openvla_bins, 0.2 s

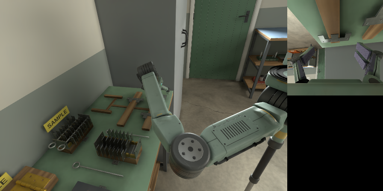R 77 -29 863, 25 29 92, -93 -20 32, 112. Base. Camera 1356, -9 -84 -54

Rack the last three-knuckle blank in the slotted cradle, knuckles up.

130 135 136 131 126 125 239 128 128 128
